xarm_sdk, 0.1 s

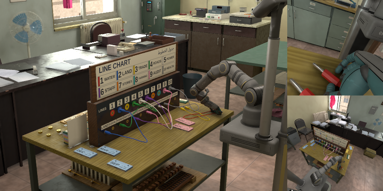R 396 -210 -1, -12 -46 -88, -97 25 0, 15, tips 14 21 90, 14 59 91, 6 37 62. Base. Camera -705 1955 942, 59 -74 -32, -79 -62 -1
arm.set_servo_cartesian([395.9, -209.5, -1.3, -180.0, -28.4, -104.7])
arm.set_gripper_position(155)
arm.move_thumb(13.8, 20.6, 90.0)
arm.move_index(14.2, 59.3, 91.3)
arm.move_middle(5.6, 36.6, 61.8)
base.move(0.0, 0.0, 0.0)

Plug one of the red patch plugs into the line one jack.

arm.set_servo_cartesian([396.0, -209.6, -1.1, -180.0, -28.4, -104.6])
arm.set_gripper_position(118)
arm.move_thumb(14.8, 23.6, 90.0)
arm.move_index(14.7, 55.3, 91.3)
arm.move_middle(5.6, 36.6, 61.9)
base.move(0.0, -0.1, 0.0)
